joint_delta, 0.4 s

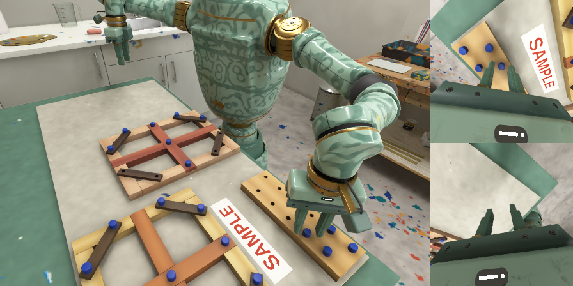R joints 120 68 -90 131 -116 121 79, 386 -278 140, 0 -1 -100, -84 -55 0, 36. L joints 76 68 -51 72 120 -125 -103, 513 555 51, 1 0 -100, 55 -84 0, 29. Torso joints 240. Base. Camera 839 612 454, -59 -54 -60, -68 73 1

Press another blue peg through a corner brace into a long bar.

L489498502499489516491500 B500500500
